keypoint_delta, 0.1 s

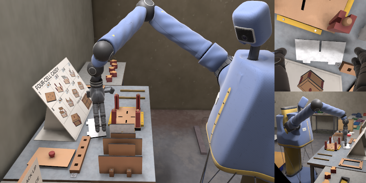R -189 613 998, 0 100 0, 25 0 -97, 152, tips 0 -101 172, 15 99 173, -15 99 173. Base. Camera 671, 0 42 91, 100 -1 0

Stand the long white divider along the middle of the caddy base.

R500504500t500500500i500500500m500500500 B500500500
